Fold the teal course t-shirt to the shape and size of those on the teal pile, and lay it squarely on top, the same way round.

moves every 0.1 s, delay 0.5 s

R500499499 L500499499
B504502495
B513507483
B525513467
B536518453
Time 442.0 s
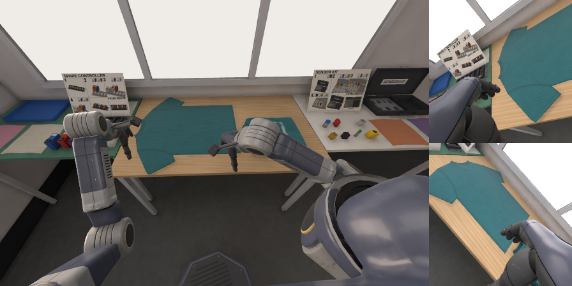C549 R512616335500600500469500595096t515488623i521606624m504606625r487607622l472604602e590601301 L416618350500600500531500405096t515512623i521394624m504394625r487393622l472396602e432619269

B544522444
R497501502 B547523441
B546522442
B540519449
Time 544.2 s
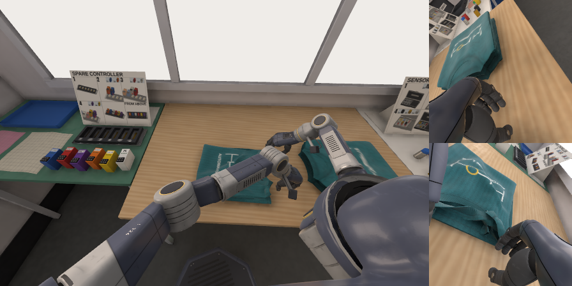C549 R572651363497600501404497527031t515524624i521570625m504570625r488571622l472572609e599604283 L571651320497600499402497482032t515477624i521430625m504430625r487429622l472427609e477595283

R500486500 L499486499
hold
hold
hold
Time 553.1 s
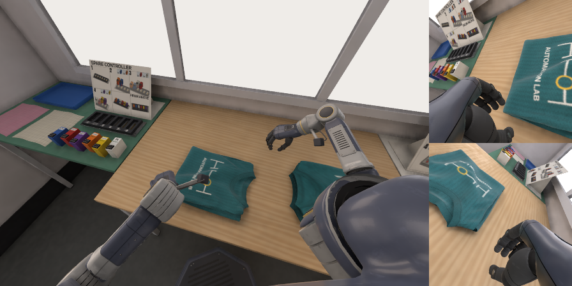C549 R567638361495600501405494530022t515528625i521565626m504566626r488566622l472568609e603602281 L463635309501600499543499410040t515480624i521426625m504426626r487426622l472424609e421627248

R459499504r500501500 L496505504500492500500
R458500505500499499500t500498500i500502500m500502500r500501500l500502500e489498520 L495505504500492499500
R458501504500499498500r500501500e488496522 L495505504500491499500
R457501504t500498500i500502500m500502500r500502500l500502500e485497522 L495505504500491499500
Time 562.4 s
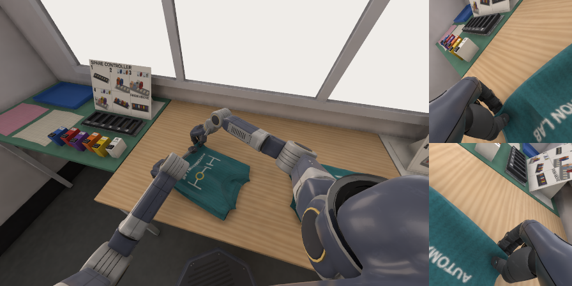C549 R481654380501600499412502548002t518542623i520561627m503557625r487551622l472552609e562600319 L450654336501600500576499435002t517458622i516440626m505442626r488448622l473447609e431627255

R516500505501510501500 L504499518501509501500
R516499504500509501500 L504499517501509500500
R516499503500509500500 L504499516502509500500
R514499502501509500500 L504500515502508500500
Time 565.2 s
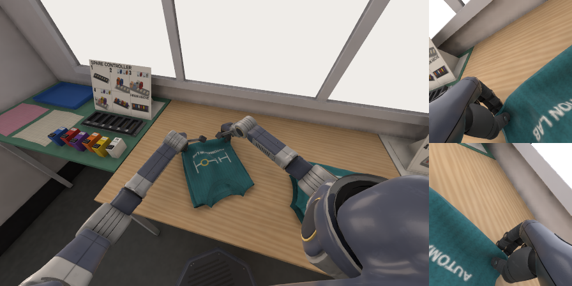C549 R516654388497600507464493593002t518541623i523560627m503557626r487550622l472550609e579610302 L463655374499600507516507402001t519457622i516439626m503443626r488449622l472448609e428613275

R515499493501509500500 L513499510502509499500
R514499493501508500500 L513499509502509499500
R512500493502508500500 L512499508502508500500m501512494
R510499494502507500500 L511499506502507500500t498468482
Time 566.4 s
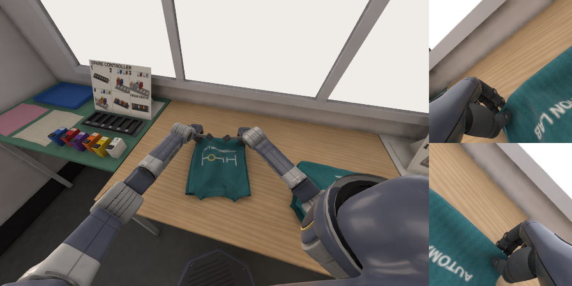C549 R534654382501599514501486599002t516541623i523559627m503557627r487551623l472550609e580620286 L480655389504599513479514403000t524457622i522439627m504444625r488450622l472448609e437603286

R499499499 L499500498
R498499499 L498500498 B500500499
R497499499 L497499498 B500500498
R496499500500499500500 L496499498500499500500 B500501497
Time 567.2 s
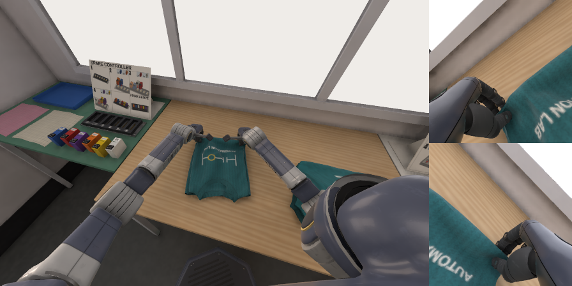C549 R533654382501599514501486599002t517541623i523559627m505558627r487551623l472550609e580620286 L480655389503599514478514403000t524457622i522439627m504444625r488450622l472449609e437603286

R492499501500498500500e501496508 L491499497500498500500 B500502492
R492499501500498500500 L490499497500498500500 B500502492
R491499500500498500500 L490499497500498500500 B500502491
R489499501500498500500 L489499497500498500500 B501502490
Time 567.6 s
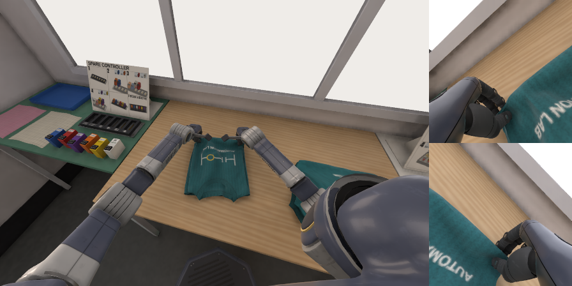C549 R531654383500599513500487599002t517541623i523559627m505558627r487551623l472550609e579619288 L478655388503599514480514403000t524457622i522439627m504444625r488450622l472449609e436604285

R489499501500498500500 L489499497500498500500 B501502489
R488499501500498500500 L488499497500498500500 B500502488
R488499502501498500500 L487499496500497500500 B500502487
R487499501501497500500 L487499495500497500500 B500502486
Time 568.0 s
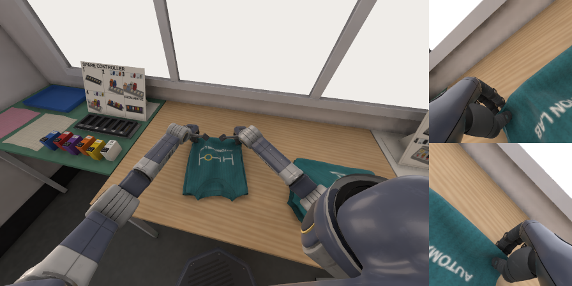C549 R528654384500599514497486599002t517541623i523559627m505558627r487551623l472550609e579618290 L474655388503599514482514403000t524457622i522439627m504444625r488450622l472449609e434605284

R486499501500497500500 L486499496500497500500 B500503486
R485499502500497500500 L485499496500497500500e491501497 B500503485
R485499501500497500500 L484499495500497500500e490501496 B500503485
R484499501500497500500 L483500495500497500500 B500503484
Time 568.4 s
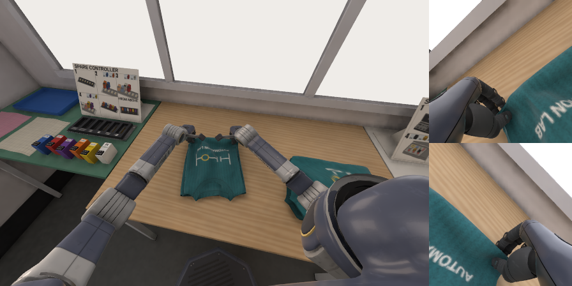C549 R523654385500599513494487599002t517541623i523559627m505558627r487551623l472550609e578618293 L469655387502599514486514402000t524457622i522439627m504444625r488450622l472449609e432606282

R483499501501497500500 L484499494500497500500 B501503483
R482499501501497501500 L483499494500496500500 B501503482
R482499501500496501500e494493512 L482500494500496500500 B500504482
R481499500500496500500 L482499493500496500500 B500504481
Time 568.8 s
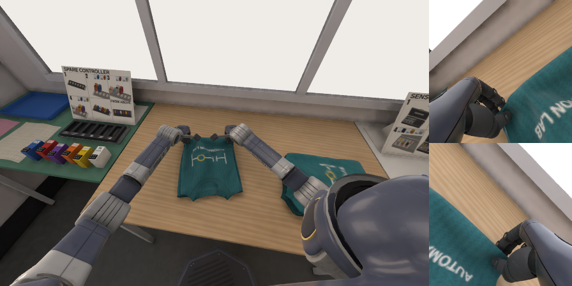C549 R517654386499599513489487598002t517541623i523559627m505558627r487551623l472550609e576617297 L463654386502599514490514401000t524457622i522439627m504444625r488450622l472449609e428607281

R481498499500496500500 L481499492500496500500 B501504480
R480499500500496500500 L481499492500496500500 B501503480
R480500500500496500500 L480499492500496500500 B500504480
R479499500501496500500 L480500492500496500500 B500504479
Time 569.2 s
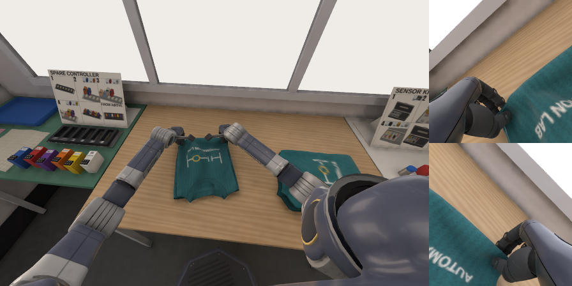C549 R511654387498599514485486598002t517541623i523559627m505558627r487551623l472550609e573616300 L457654384501599514495514401000t524457622i522439627m504444625r488450622l472449609e425609278

R479498499501496500500 L480499491500495500500 B500504478
R478498498500495500500 L479499490500495500500 B500504478
R478500498500495500500 L480500490500496500500 B501504478
R478500498500495500500e489493511 L480499489500496500500 B501504477
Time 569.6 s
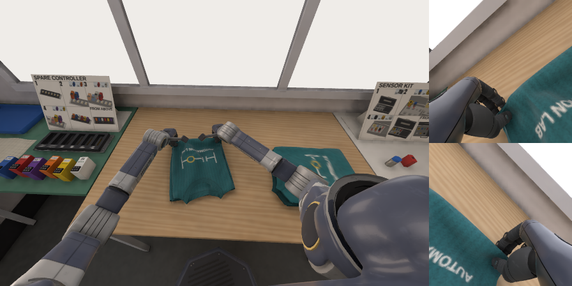C549 R501654388497599513478487597002t517541623i523559627m505558627r487551623l472550609e570613305 L448655381500599514502514401000t524457622i522439627m504444625r488450622l472449609e422612274

R477499498500496500500e489492511 L479499489500495500500 B500505477
R477499497501496500500 L479499489500495500500 B500505476
R477499496501495500500 L479499487500495500500e492503490 B501504476
R477498496500495501500 L479500487500495501500 B501504476
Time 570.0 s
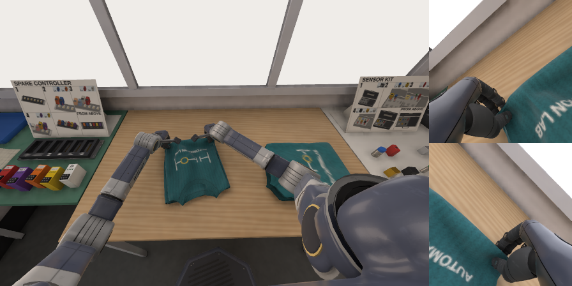C549 R492654388496599513471487595002t517541623i523559627m505558627r487551623l472550609e565612309 L439655378499599514509514401000t524457622i522439627m504444625r488450622l472449609e419614269

R477499497500495501500 L479500488500495501500 B500505476
R477500496500495500500 L480500487500495500500 B500505476
R476499494500495500500 L479499485500495500500 B501504475
R476498494501495500500 L479498485500495500500 B501504475
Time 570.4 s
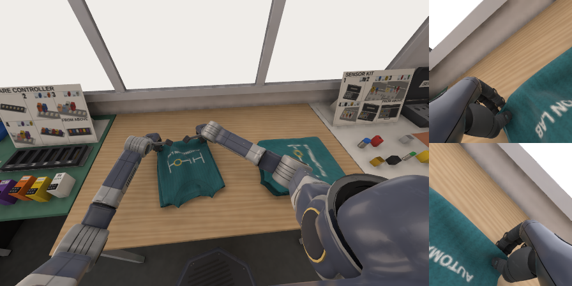C549 R482654387496599513464486592002t517541623i523559627m505558627r487551623l472550609e560610313 L430655373499599514516514402000t524457622i522439627m504444625r488450622l472449609e417617264

R477499494500495500500 L481500486500495500500 B500505475
R477500493500495500500e485492507 L480500485500495500500 B500505475
R477499493501495500500 L480499484500495500500 B501505475
R477499493500495501500 L481499484500495500500 B501505475
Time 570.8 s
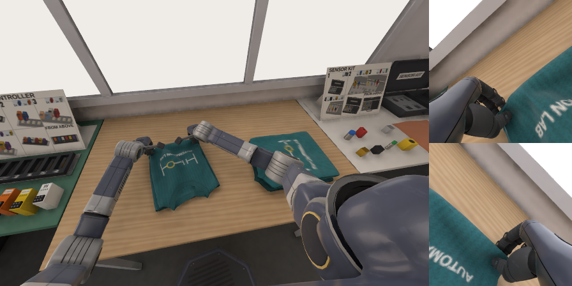C549 R472655386494599512458487590002t517541623i523559627m505558627r487551623l472550609e555608315 L421655368497599514522514404000t524457622i522439627m504444625r488450622l472449609e414619259

R477499492500495501500 L482500484499495500500 B500505475
R477498492500495500500 L481499484499495500500 B500504475
R478499491500495500500 L482499482500495500500 B501504476
R479500491500496500500 L483499483500495501500e499504488 B501505476
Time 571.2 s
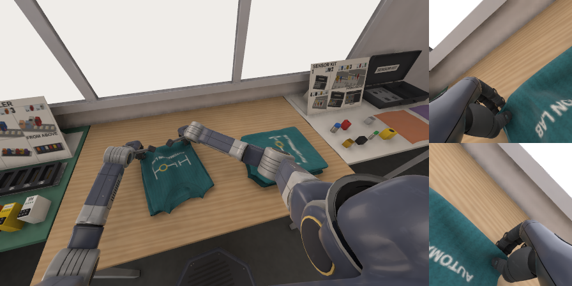C549 R461654383494599512450486586002t517541623i523559627m505558627r487551623l472550609e548605318 L411655362496599514531514406000t524457622i522439627m504444625r488450622l472449609e414622252

R479500491500496500500 L483500483500495501500e499503489 B500505476
R478498490501495501500 L483499482500495500500 B500505476
R479498489501495501500 L484499482500495500500 B501504476
R480499489500495500500 L485499482500495500500 B501504476
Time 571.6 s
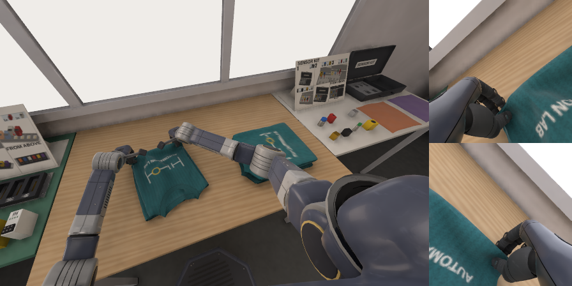C549 R450654380493599511444487581002t517541623i523559627m505558627r487551623l472550609e541603320 L403655355495599513538514408000t524457622i522439627m504444625r488450622l472449609e415624247

R481500490500495500500 L486500483500495500500 B500504476
R481499490500496500500e485493500 L486499483500496500500 B500505477
R481498489500496500500e484492501 L486499482500496500500 B500505478
R481499488500495500500 L486499482500495500500 B501504478
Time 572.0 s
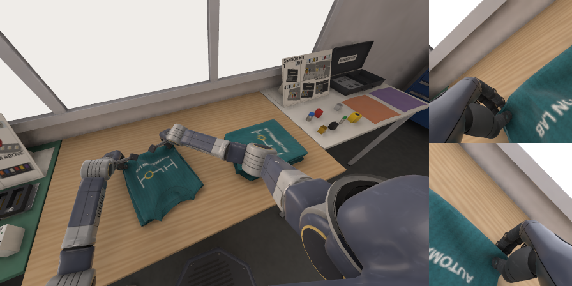C549 R440654377491599511438486577002t517541623i523559627m505558627r487551623l472550609e534602320 L395655347494599513545514412000t524457622i522439627m504444625r488450622l472449609e416627241

R483500488500495500500 L487500482499495500500 B501504478
R484499490500496501500 L489499483499496500500 B500504478
R484499489500496501500 L489499483500496500500 B500504479
R484498488501496500500 L489499482500496501500 B501504480
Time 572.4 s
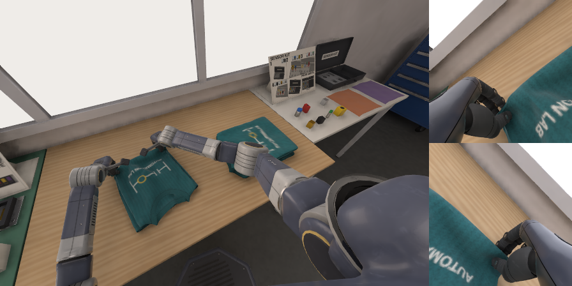C549 R431654372491599510433486573002t517541623i523559627m505558627r487551623l472550609e527600320 L388654340493599512551514415000t524457622i522439627m504444625r488450622l472449609e418629236

R485499488501496500500 L490499483500496501500 B501504480
R486500489500497500500 L490500484500496500500 B500503481
R487499489500497501500 L491499485500496500500 B500503482
R487498489500496501500 L492499484500496500500 B500503482
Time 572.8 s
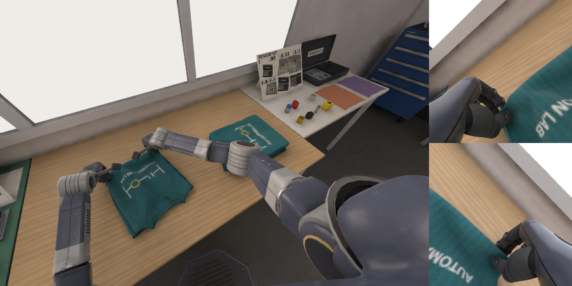C549 R423654368490599509428487568002t517541623i523559627m505558627r487551623l472550609e521598319 L382655332493599511556513419000t524457622i522439627m504444625r488450622l472449609e421630232

R488499489500496500500 L492499485500497500500 B500503482
R488499489500497500500 L493499485500497500500 B500503483
R489499490500497500500 L494499486500497500500 B501503484
R490499490500497500500 L493499486500497500500 B501503485
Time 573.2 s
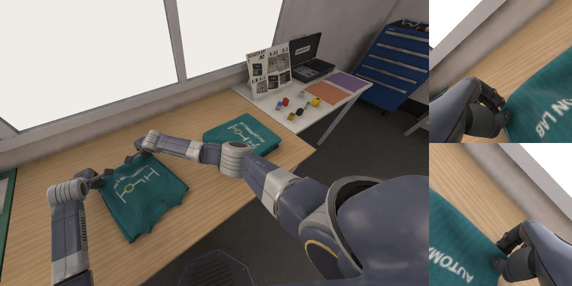C549 R416654363490599509424487563002t517541623i523559627m505558627r487551623l472550609e516596317 L377655325492599511561514422000t524457622i522439627m504444625r488450622l472449609e425632229

R491499491500497500500 L494499487500497500500 B500503486
R491499491500498501500 L495499487500497500500 B500503486
R492498490500498501500 L496499488500497501500 B500503487
R493499492500498500500 L496499489500497501500 B500502488
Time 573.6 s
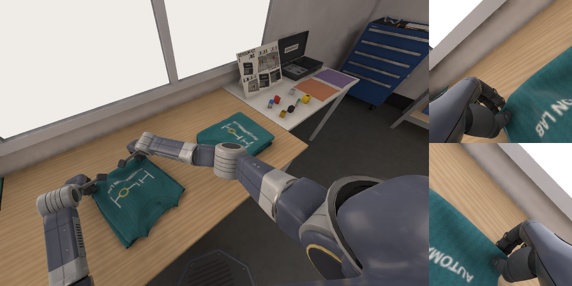C549 R410654359489599508420486559002t517541623i523559627m505558627r487551623l472550609e511595315 L373655319491599511565514426000t524457622i522439627m504444625r488450622l472449609e428633227

R493499492500498500500 L496499489500498500500 B500502489
R494499492501498500500 L496499490500498500500 B500502490
R495499493501498500500 L497499491500498500500 B500502490
R495499493500498500500 L497499491500498500500 B500502491
